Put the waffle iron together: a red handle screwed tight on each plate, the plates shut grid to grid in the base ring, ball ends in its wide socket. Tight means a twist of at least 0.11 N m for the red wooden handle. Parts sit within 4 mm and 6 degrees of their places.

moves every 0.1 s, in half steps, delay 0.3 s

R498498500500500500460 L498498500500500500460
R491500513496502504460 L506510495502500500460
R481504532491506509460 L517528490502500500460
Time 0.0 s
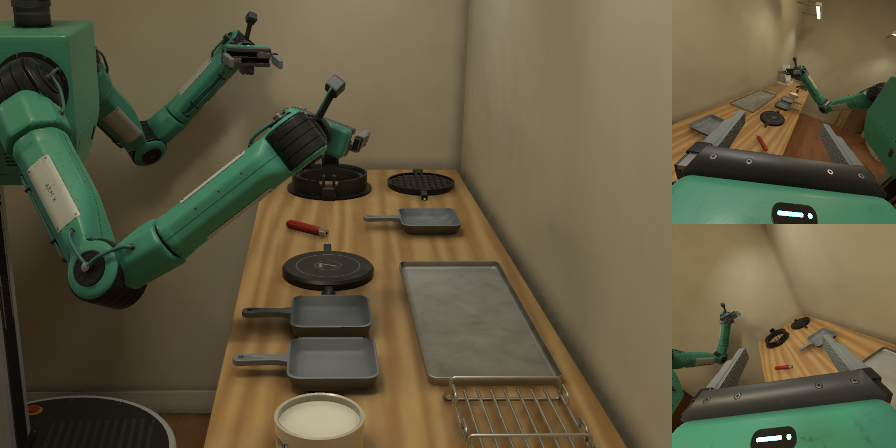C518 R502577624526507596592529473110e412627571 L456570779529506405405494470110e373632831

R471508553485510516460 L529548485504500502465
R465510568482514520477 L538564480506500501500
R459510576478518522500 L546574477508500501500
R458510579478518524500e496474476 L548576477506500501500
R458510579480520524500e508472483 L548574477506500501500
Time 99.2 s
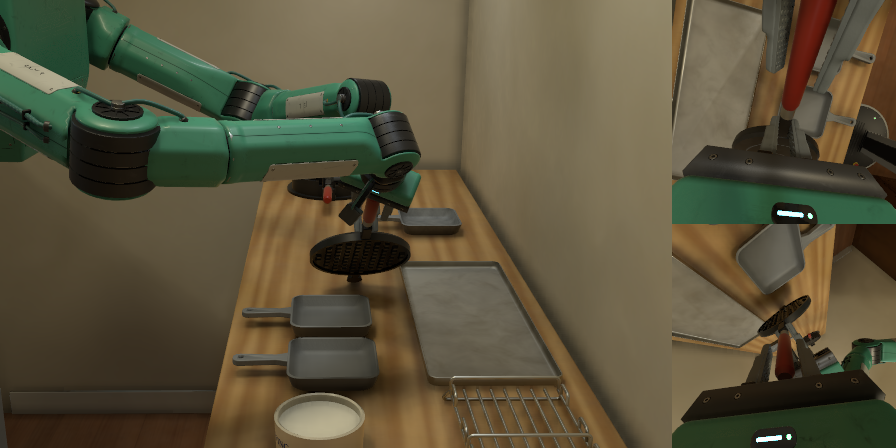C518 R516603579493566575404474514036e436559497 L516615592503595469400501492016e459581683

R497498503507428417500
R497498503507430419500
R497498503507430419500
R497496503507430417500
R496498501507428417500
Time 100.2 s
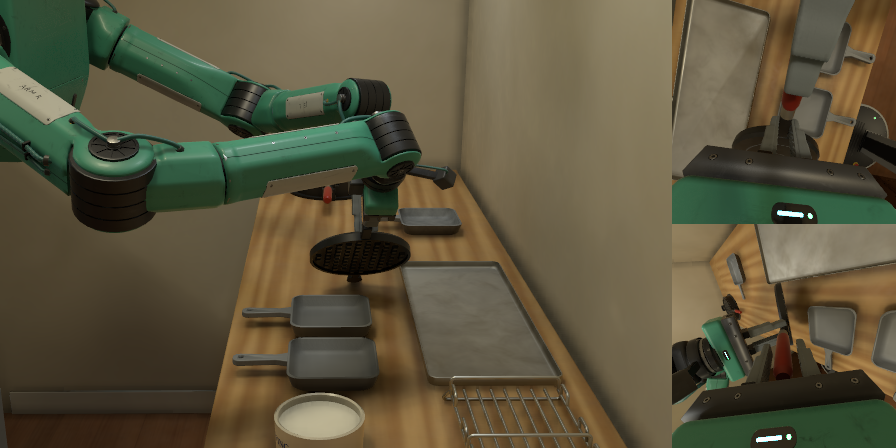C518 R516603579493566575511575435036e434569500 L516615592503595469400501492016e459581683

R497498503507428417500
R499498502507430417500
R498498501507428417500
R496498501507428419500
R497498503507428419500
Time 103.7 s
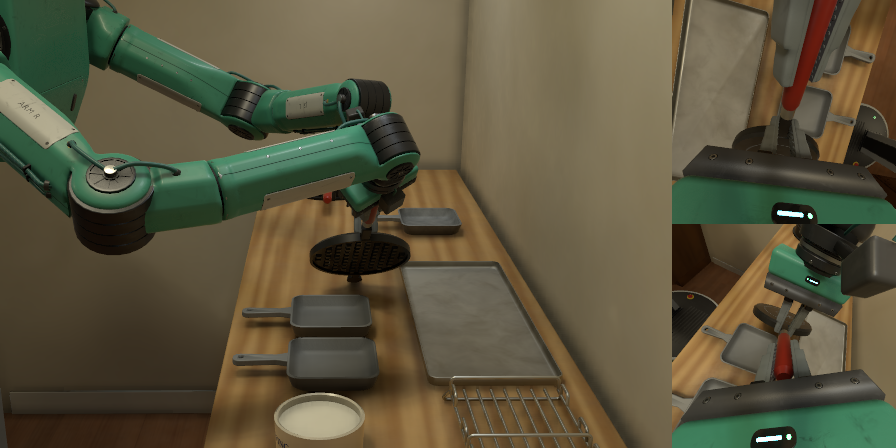C518 R516604579494565575587467536020e433577503 L516615592503595469400501493016e459581683

R496498501492572583500
R496498501492572583500
R496496501492572583500
R496496501492572585500
R496496501492570583500
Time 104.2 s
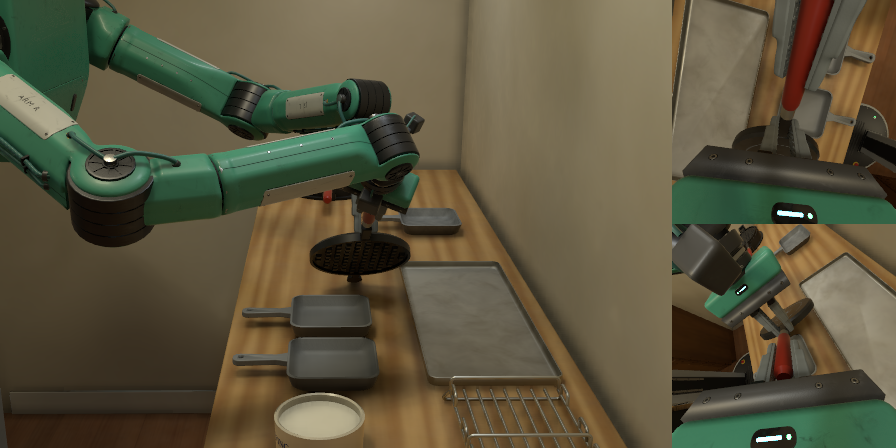C518 R516604579494565576589539474020e433574501 L516615592503595469400501493016e459581683

R496496501492570583500
R496498501492572585500
R496498501492572585500
R498498501492572585500
R499496502492570583500
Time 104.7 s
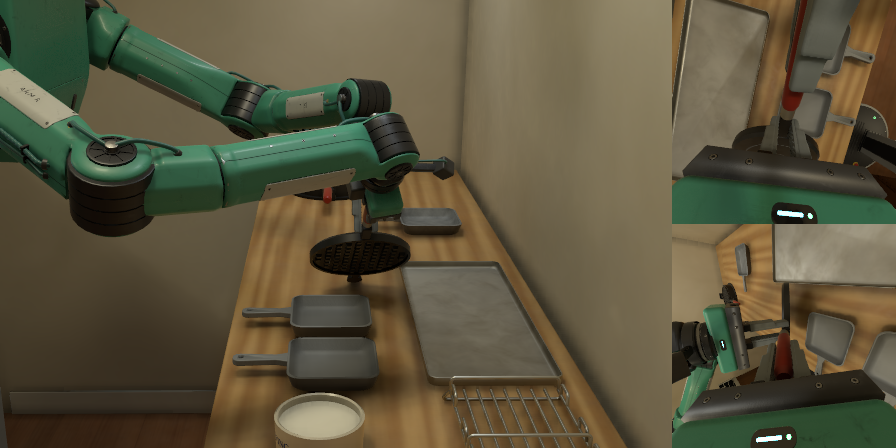C518 R516603579494565576511576436020e434570500 L516615592503595469400500493016e459581683

R499496502492570583500
R496498501492570583500
R496498501492570583500
R496498501491570581500
R498498501492570583500
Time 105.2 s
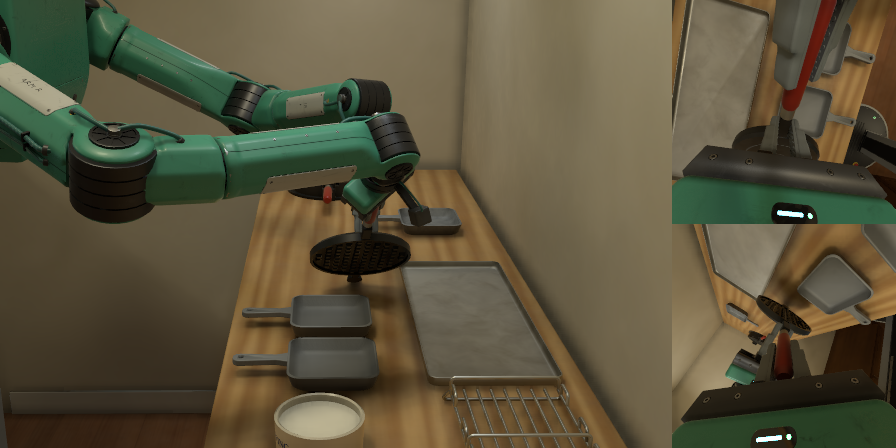C518 R516603579493565576423545455020e434566498 L516615592503595469400500492016e459581683

R498498501492572583500e509474502
R496498499491572581500
R496498499491570581500
R498498499493556564516
R498498499495530535500
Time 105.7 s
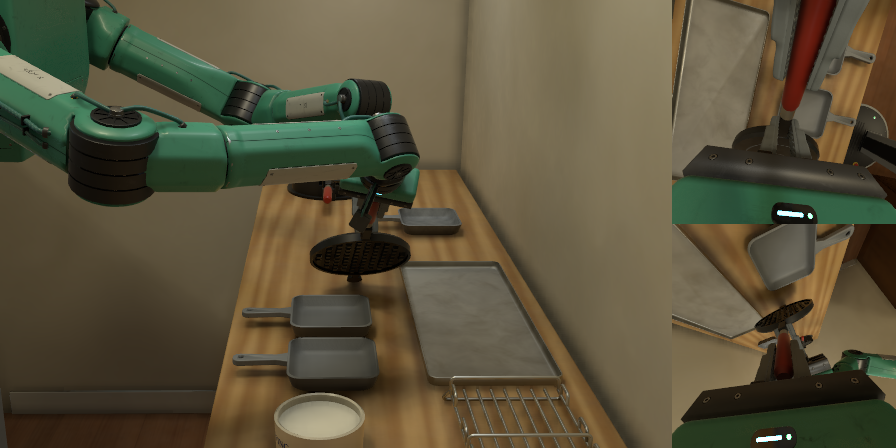C518 R516603579494565576405474515020e435560497 L516615592503595469400500493016e459581683

hold
hold
R497498505501484481500
R497498505503456449500
R497498503505436428500
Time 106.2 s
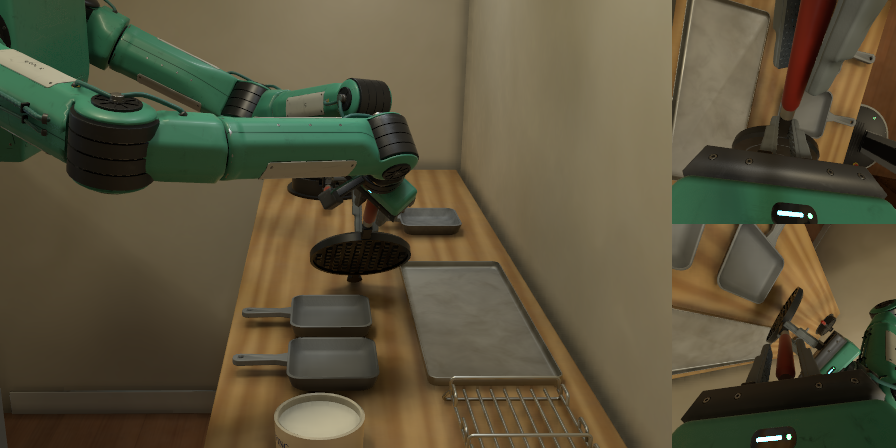C518 R516604579494566575430444544036e436556496 L516615592503595468400500492016e459581683

R497496503507430419500
R497496503507430419500
R497496503507428417500
R497498503507428417500
R497498503507430417500
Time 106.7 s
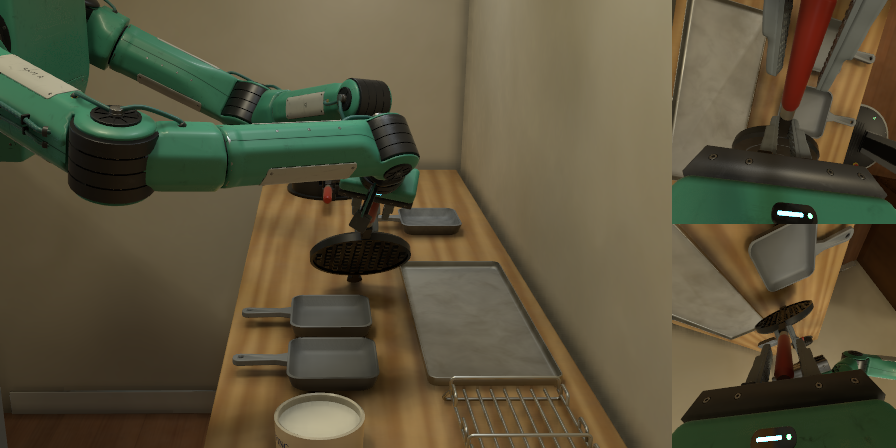C518 R516604579494565575402481508036e435560497 L516615592503595468400500492016e459581683

R497496503507430417500
R497496503507430417500
R497496503507428417500
R496498501505428418500
R496498501507430417500
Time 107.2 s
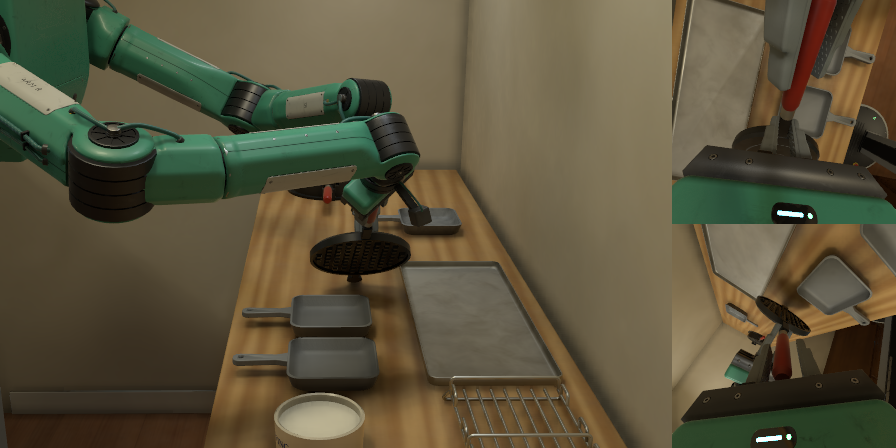C518 R516603579493565575437556446036e434565498 L516615592503595468400500492016e459581683

R496498501507430419500
R496498501507430417500
R497498503507428417500
R497500503507428417500
R499496502507430417500
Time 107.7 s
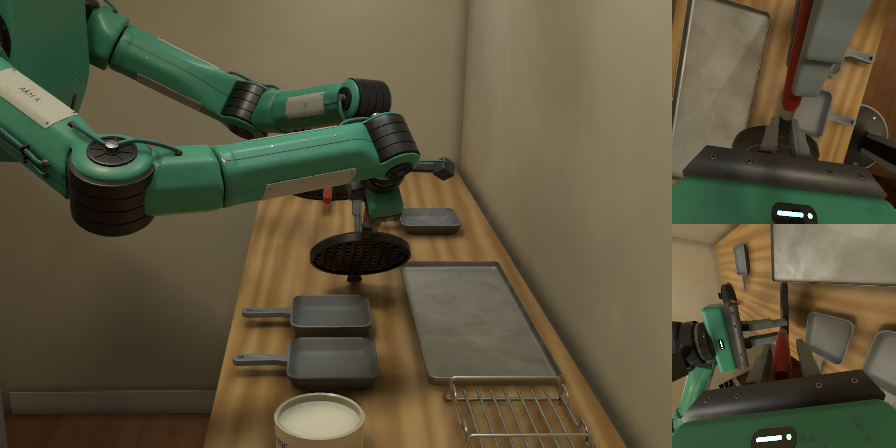C518 R516603579493566575529573439036e434570500 L516615592503595468400501492016e459581683

R496496501507430417500
R497498503507428417500
R497498503505428418500
R499498502505428418500
R497498503507428417500
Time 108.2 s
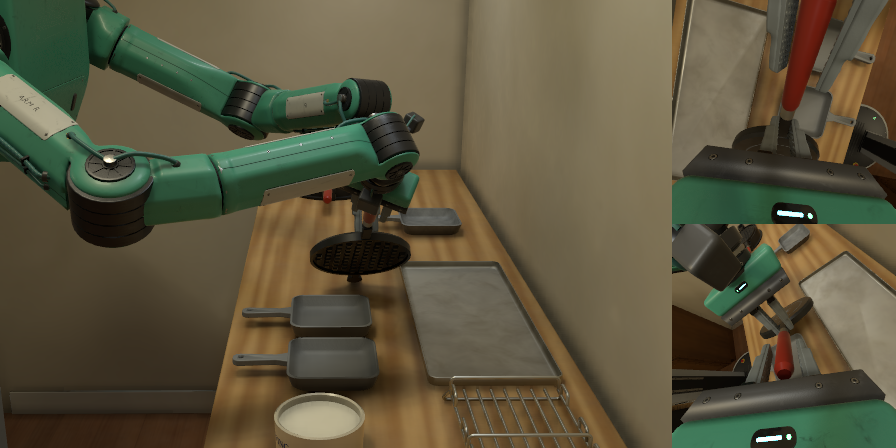C518 R516604579494566575596525486036e433574501 L516615592503595468400500492016e459581683

R497498503507430419500
R499496502507428417500
R499496502507428417500
R497498503505444436500
R497498503502472468500
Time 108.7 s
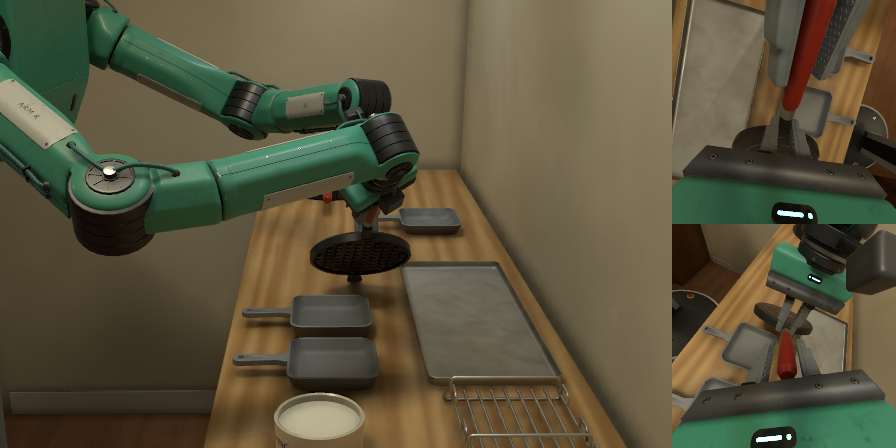C518 R516604579494566575582461541036e433577503 L516615592503595468400500492016e459581683

hold
hold
hold
R496498501500500500464
hold
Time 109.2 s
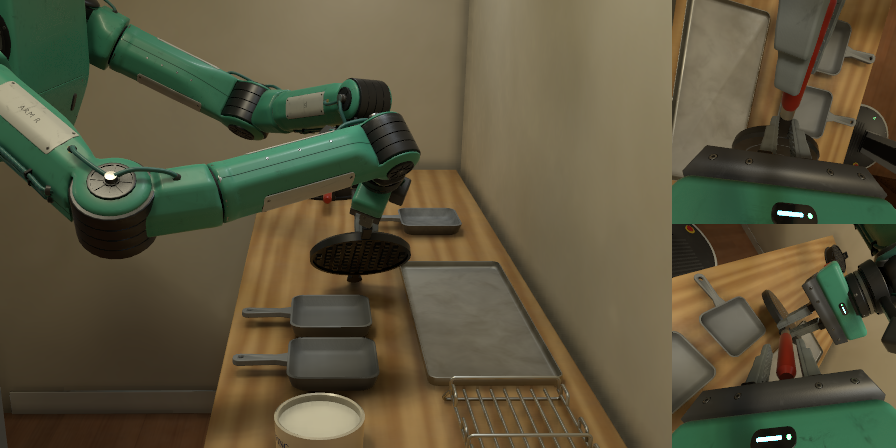C518 R516604579494566575537432563036e433579504 L516615592503595468400500492016e459581683

hold
R498498501
R498498501496516518500
R496498501495544549500
R496500501493564572500
R496500499491570581500
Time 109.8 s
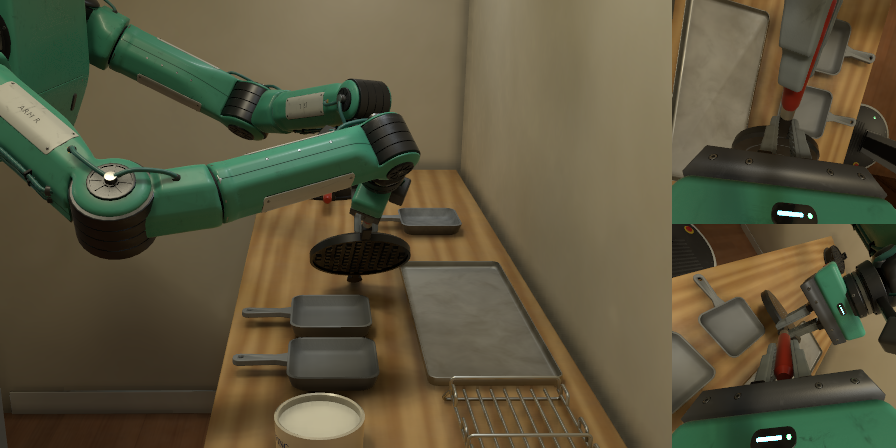C518 R516604579494565575537431563020e433579504 L516615592503595469400501493016e459581683

R496500501492572583500
R496498501492572583500
R496498501492572583500
R496498501491570581500e510480497
R496498501492570583500
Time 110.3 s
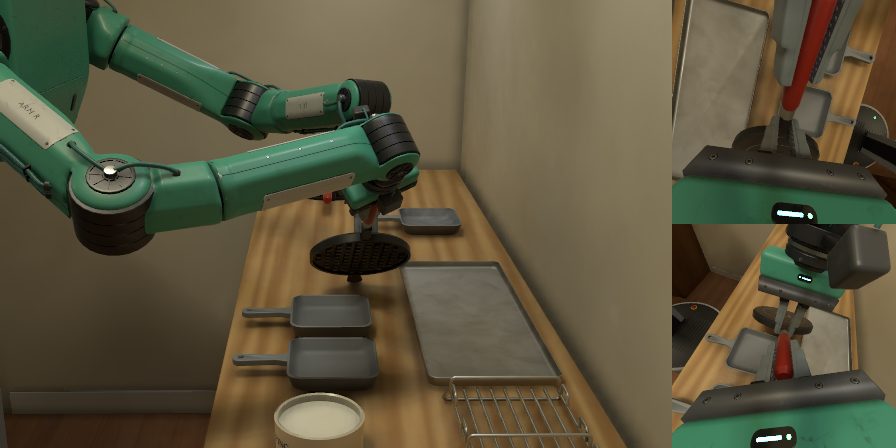C518 R516604579494565576592474530020e433577503 L516615592503595469400501493016e459581683

R496498501492572583500
R496498501490572584500
R496498501492570583500
R496498501492570583500
R496498501492570583500
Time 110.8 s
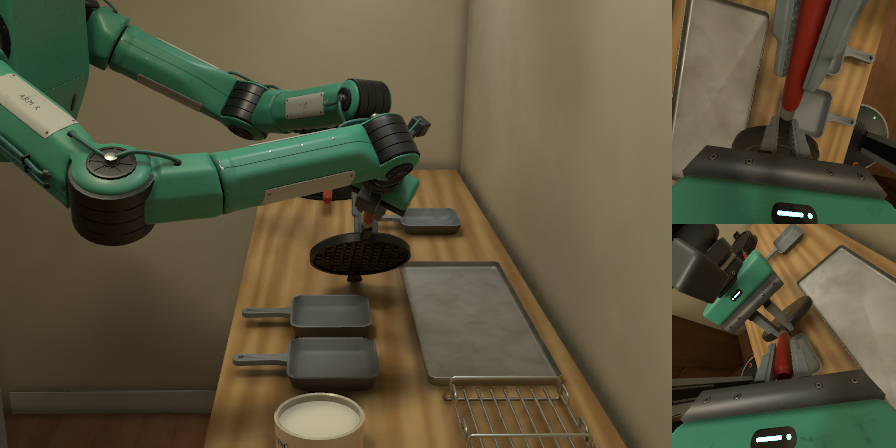C518 R516604579494565576583545468020e433573501 L516615592503595469400500493016e459582683

R496498501492570583500
R497498503492572585500
R497496503492572583500
R497496503492570583500
R497498503493570583500
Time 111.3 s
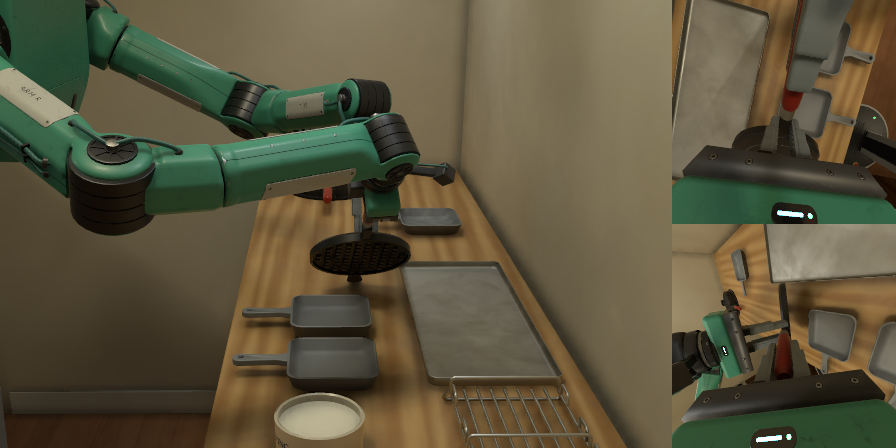C518 R516604579494565576501576435020e434569499 L516615592503595469400500493016e459582683

R496498501493570581500
R496498501493570583500
R499498502492570583500
R499496502492570583500
R496498501493572583500
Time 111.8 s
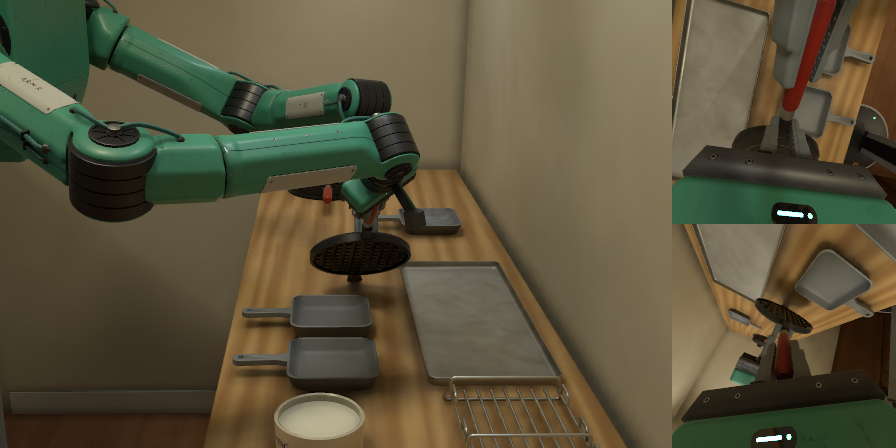C518 R516604579494565576417539460020e434565498 L516615592503595469400500493016e459582683

R496498501493572581500
R496498501493572581500
R498498501493556564516
R498498501496528532500
R498496501498508509500
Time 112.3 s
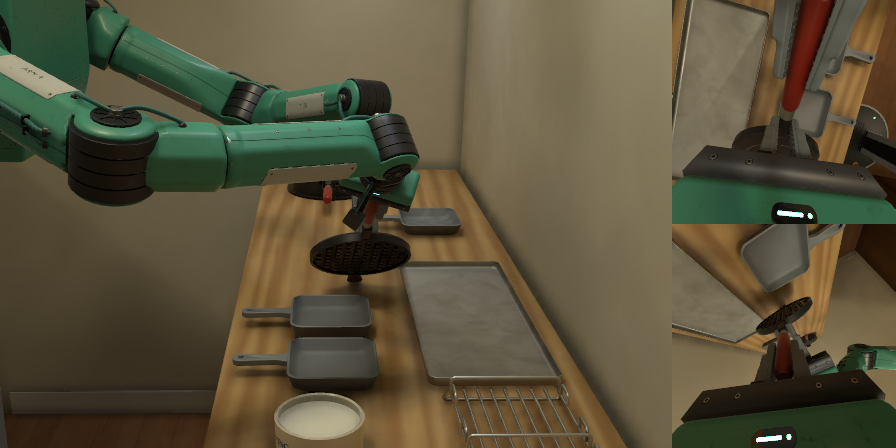C518 R516604579494565576408467521020e435560497 L516615592503595469400501493016e459582683

hold
R497496503501484481500
R497496505505456449500
R497498505505438428500
R497498503505430420500
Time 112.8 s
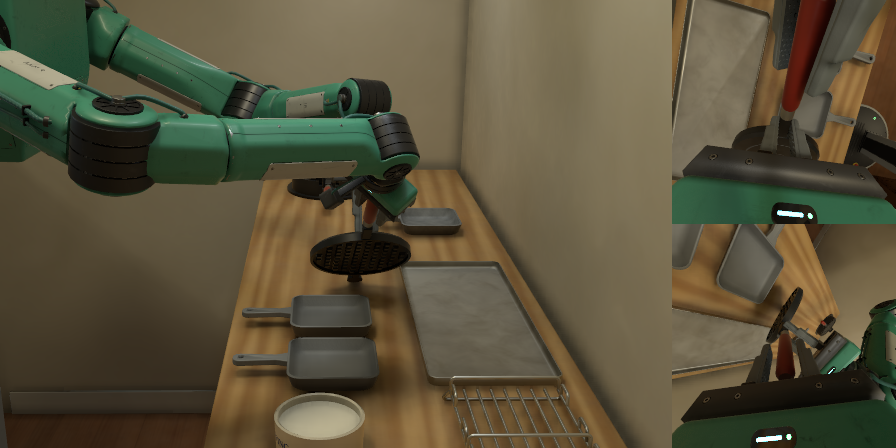C518 R516604579494566575430444543036e436557497 L516615592503595468400500492016e459582684

R497498503507430417500
R497496503507428417500
R495498504507428417500
R497496503507430419500
R497498503507430419500
